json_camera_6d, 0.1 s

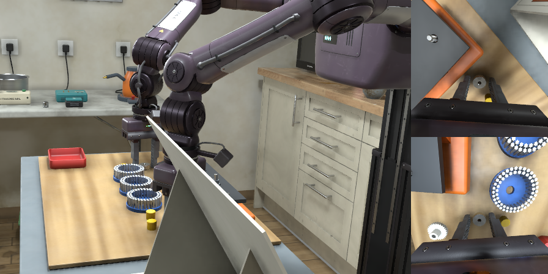R -156 70 1346, -5 97 25, -88 7 -47, 40. L -52 163 1000, -5 97 24, -52 18 -84, 40. Base. Camera 435, 5 -97 -25
{"right": {"position": [-0.156, 0.070, 1.346], "rotation": [0.469, 0.240, -0.850, -0.882, 0.075, -0.466], "gripper": 0.040}, "left": {"position": [-0.052, 0.163, 1.000], "rotation": [0.854, 0.169, -0.492, -0.518, 0.182, -0.836], "gripper": 0.040}, "base": [0.000, 0.000, 0.000]}

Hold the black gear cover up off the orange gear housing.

{"right": {"position": [-0.155, 0.065, 1.345], "rotation": [0.470, 0.240, -0.849, -0.881, 0.075, -0.467], "gripper": 0.040}, "left": {"position": [-0.051, 0.158, 0.999], "rotation": [0.855, 0.169, -0.491, -0.516, 0.181, -0.837], "gripper": 0.040}, "base": [0.000, 0.000, 0.000]}
